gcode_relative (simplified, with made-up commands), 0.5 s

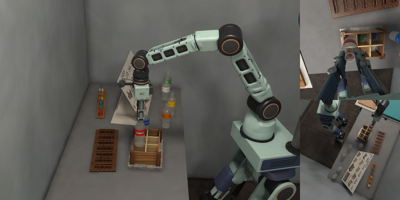R 532 -135 251, -1 0 -100, -9 -100 0, 23. Base. Camera 805 1112 1110, -21 -83 -51, -97 22 4

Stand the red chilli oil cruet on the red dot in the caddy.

G91 G1 X0.3 Y-0.2 Z-67.1 A0.0 B0.0 C0.0 S0.0
